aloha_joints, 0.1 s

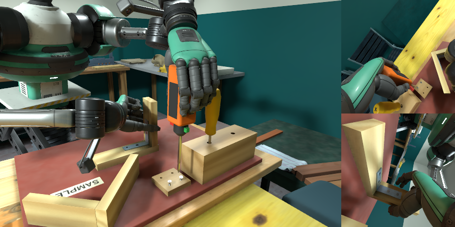R joints 68 39 -69 86 -42 68 19, 486 22 89, 28 88 -38, -95 31 2, 61, tips 15 9 124, 24 85 126, 6 84 125, -10 40 66, -21 39 59. L joints 97 11 -72 64 71 -69 12, 645 -59 193, -1 2 -100, -76 64 2, 33, tips 29 -27 123, 19 -77 125, 4 -71 125, -12 -67 121, -28 -71 109. Torso joints 194. Base. Camera 862 -392 312, -55 76 -33, 81 59 0
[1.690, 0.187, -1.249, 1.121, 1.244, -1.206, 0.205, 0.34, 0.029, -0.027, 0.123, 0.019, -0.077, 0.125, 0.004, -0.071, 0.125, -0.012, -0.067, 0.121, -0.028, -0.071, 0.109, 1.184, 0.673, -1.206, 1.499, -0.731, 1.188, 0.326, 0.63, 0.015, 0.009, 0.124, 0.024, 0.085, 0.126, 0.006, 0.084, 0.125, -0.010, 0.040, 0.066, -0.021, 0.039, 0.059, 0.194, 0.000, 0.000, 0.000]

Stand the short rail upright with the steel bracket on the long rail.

[1.691, 0.188, -1.248, 1.123, 1.244, -1.207, 0.206, 0.18, 0.025, -0.066, 0.104, 0.020, -0.053, 0.120, 0.005, -0.057, 0.119, -0.012, -0.066, 0.121, -0.028, -0.071, 0.109, 1.174, 0.694, -1.204, 1.533, -0.735, 1.147, 0.343, 0.57, 0.015, 0.012, 0.124, 0.024, 0.083, 0.125, 0.006, 0.081, 0.125, -0.010, 0.040, 0.066, -0.021, 0.039, 0.060, 0.194, 0.000, 0.000, 0.000]
